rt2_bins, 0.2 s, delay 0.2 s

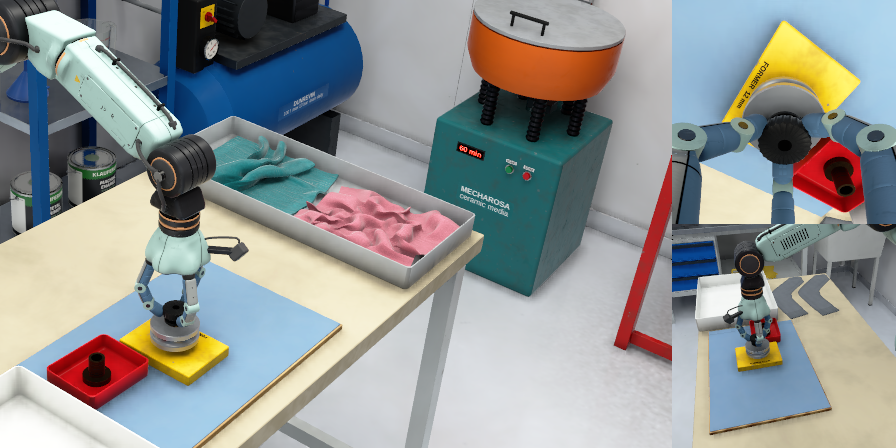R 581 -121 93, 0 0 -100, -9 -100 0, 31, tips 0 -23 144, 20 12 144, -21 11 144. Camera 1240 -1306 1078, -29 81 -51, 91 39 11

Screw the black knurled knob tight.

0 128 128 128 128 128 44 226 128 128 128 128 128 128 129 129 128
